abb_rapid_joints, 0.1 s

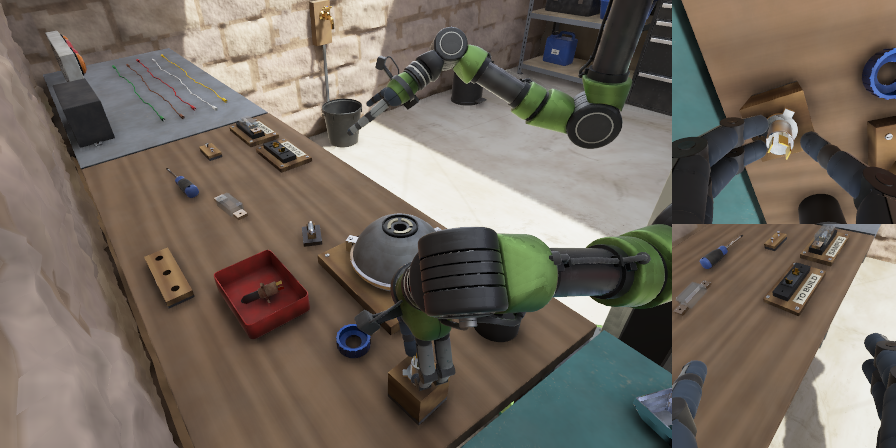R joints 32 -6 125 40 -73 78, 530 -430 164, 62 -44 -65, -57 -82 0, 126, tips 0 -75 146, 12 74 147, -12 74 147. L joints 5 28 80 42 -105 101, 628 199 84, -1 -1 -100, 7 -100 1, 27, tips 0 23 145, 12 -21 146, -12 -21 147. Torso joints 629. Camera 782 540 589, -13 -79 -59, -98 21 -7
T_ROB_R: MoveAbsJ [32.3,-5.8,125.2,39.9,-72.9,78.3], vmax, fine, tool0;
T_ROB_R: g_MoveTo 126.1;
T_ROB_R: Set_thumb [0.0,-74.8,145.6];
T_ROB_R: Set_index [11.5,73.7,146.7];
T_ROB_R: Set_middle [-11.5,73.6,146.7];
T_ROB_L: MoveAbsJ [5.3,27.7,80.5,42.1,-104.9,101.3], vmax, fine, tool0;
T_ROB_L: g_MoveTo 26.9;
T_ROB_L: Set_thumb [0.0,22.6,145.2];
T_ROB_L: Set_index [11.5,-21.4,146.5];
T_ROB_L: Set_middle [-11.5,-21.3,146.5];
Set_torso [629.2];

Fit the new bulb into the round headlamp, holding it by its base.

T_ROB_L: MoveAbsJ [5.5,27.8,80.2,42.0,-104.8,101.0], vmax, fine, tool0;
T_ROB_L: g_MoveTo 19.9;
T_ROB_L: Set_thumb [0.0,18.7,145.2];
T_ROB_L: Set_index [11.5,-16.8,146.5];
T_ROB_L: Set_middle [-11.5,-16.7,146.5];
